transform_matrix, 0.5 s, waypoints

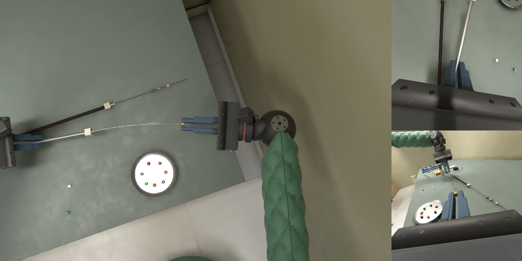R 761 203 852, -19 98 -7, 98 19 -1, 7. L 632 546 824, 20 -45 -87, -91 -41 0, 7. Camera 688 167 1677, 8 1 -100, 25 -97 1
right matrix: -0.008 0.981 -0.193 0.761 0.069 0.194 0.979 0.203 0.998 -0.005 -0.069 0.852; gripper: 0.007
left matrix: 0.363 -0.910 0.201 0.632 -0.792 -0.415 -0.448 0.546 0.491 0.004 -0.871 0.824; gripper: 0.007

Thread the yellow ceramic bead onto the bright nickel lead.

right matrix: -0.008 0.981 -0.194 0.760 0.068 0.194 0.979 0.207 0.998 -0.006 -0.069 0.859; gripper: 0.004
left matrix: 0.366 -0.908 0.203 0.632 -0.791 -0.418 -0.447 0.545 0.491 0.003 -0.871 0.824; gripper: 0.000
